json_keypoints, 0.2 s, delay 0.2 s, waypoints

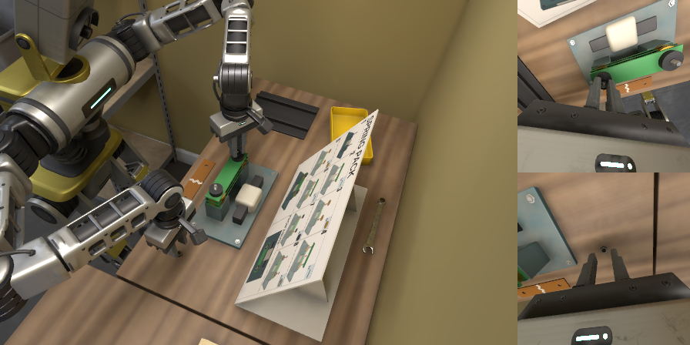R 382 -185 43, 0 0 -100, -8 -100 0, 26. L 422 62 126, 0 0 -100, -55 -83 0, 12. Base. Camera 686 -518 823, -21 59 -78, 93 36 2
{"right": {"points": [382.5, -185.5, 162.9, 384.2, -162.1, 42.9, 380.3, -208.3, 42.8]}, "left": {"points": [422.3, 62.0, 246.2, 413.5, 48.6, 126.2, 431.4, 75.5, 126.2]}, "base": [0.0, 0.0, 0.000]}

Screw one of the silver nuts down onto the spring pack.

{"right": {"points": [382.3, -185.0, 162.9, 384.0, -161.7, 42.9, 380.0, -207.8, 42.8]}, "left": {"points": [422.2, 61.8, 246.1, 412.2, 61.3, 126.1, 432.5, 62.2, 126.1]}}
